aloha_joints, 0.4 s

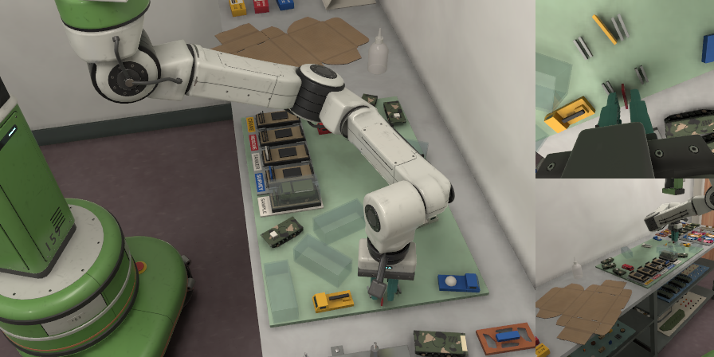R joints -34 65 86 89 -65 -93 -148, 804 -125 38, 0 0 -100, 100 9 0, 17. Torso joints 314. Base. Camera 802 -723 935, -22 67 -71, 97 23 -8
[-0.593, 1.136, 1.502, 1.549, -1.132, -1.620, -2.590, 0.18, 0.314, 0.000, 0.000, 0.000]

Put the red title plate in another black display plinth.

[-0.593, 1.131, 1.505, 1.545, -1.126, -1.616, -2.588, 0.00, 0.314, 0.000, 0.000, 0.000]
